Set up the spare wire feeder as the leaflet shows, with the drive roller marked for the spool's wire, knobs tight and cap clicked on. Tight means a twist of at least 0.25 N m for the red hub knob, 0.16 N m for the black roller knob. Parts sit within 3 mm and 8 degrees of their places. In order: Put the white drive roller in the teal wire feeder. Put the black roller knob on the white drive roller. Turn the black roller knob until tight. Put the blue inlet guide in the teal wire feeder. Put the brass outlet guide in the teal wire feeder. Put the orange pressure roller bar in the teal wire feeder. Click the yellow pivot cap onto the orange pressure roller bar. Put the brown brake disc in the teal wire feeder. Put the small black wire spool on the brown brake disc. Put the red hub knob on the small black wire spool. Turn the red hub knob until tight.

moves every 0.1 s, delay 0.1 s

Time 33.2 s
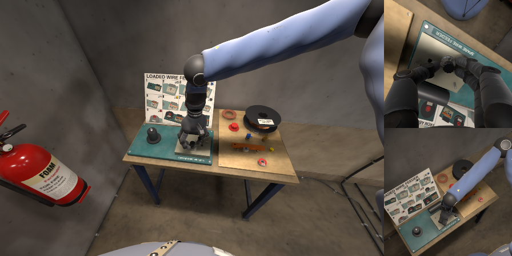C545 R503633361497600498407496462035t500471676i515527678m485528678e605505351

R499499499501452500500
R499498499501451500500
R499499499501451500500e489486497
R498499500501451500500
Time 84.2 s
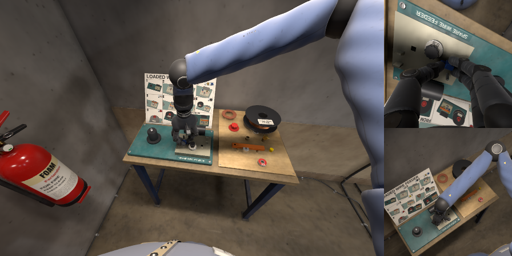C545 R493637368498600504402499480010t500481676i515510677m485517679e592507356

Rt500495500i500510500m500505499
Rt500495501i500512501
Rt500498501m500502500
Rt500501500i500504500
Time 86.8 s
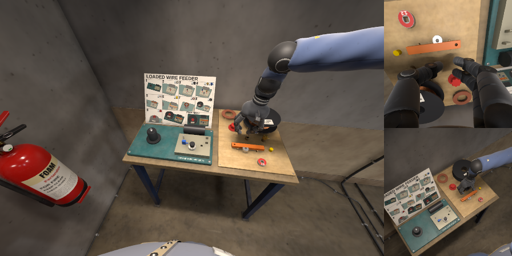C545 R571627376492600505406491534021t500478676i515521678m485521678e662509312

R558503505499511501500e529514465
R552507505500510501500e524516471
R538511504500508500500e517515481
R520514502e508512493
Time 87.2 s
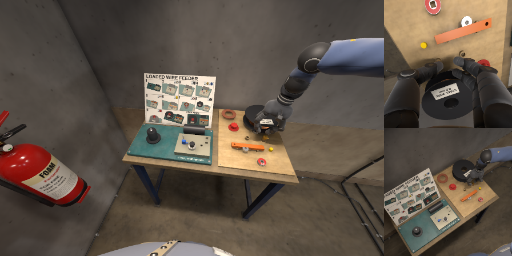C545 R594629378491599505412489547021t500477676i515521678m485521678e674514297

R506512500500501499500e502507500
R500507499
R499503499
hold
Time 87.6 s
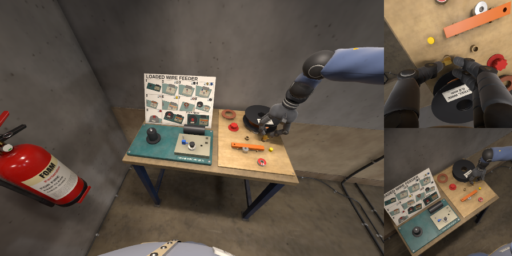C545 R602635379491599505415490552021t500477676i515521678m485521678e676517296

hold
hold
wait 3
R498498499
hold
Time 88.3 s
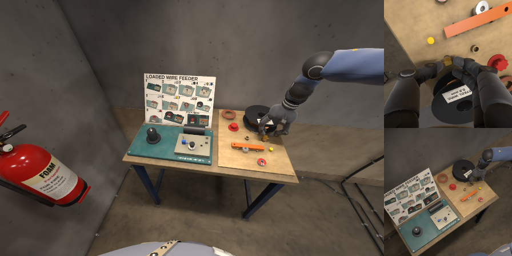C545 R602635379491599505415490552021t500477676i515521678m485521678e676518296

hold
hold
R498509499
R498518498
R498516498501499500500
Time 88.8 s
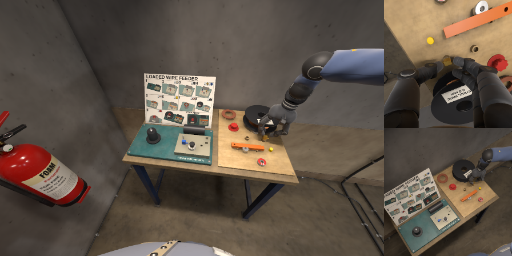C545 R602637379491599505415490552021t500477676i515521678m485521678e676518296

R498509499
hold
R499499499
Rt500504500i500496500m500497500
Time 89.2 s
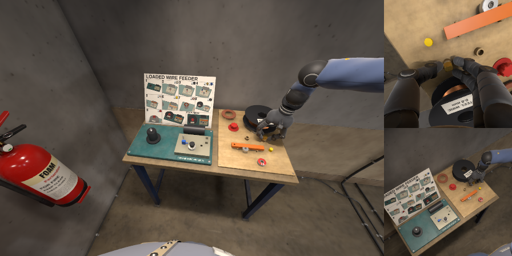C545 R602642379491599506415489551021t500477676i515521678m485521678e676521297

Rm500496500
Rt500504500i500496500m500496500
Rt500499500i500496500m500496500
Ri500496500m500496500
